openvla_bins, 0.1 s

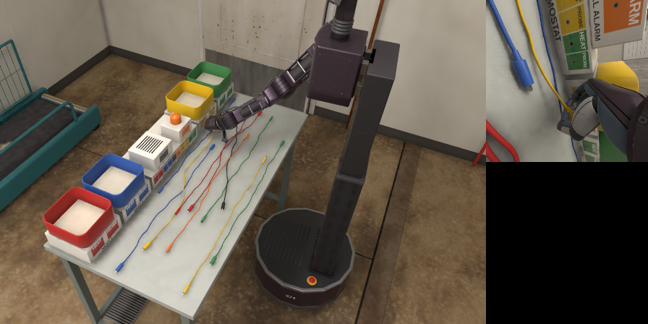R -131 -142 1904, 13 20 97, -97 -20 17, 2, tips 14 28 90, 15 48 92, 6 36 54, -8 34 49, -18 34 44. Base. Camera 1262, 4 -71 -70

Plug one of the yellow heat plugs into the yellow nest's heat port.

132 125 122 127 119 114 0 128 130 127 128 126 127 128 128 128 128 128 128 128 128 128 128 128 128
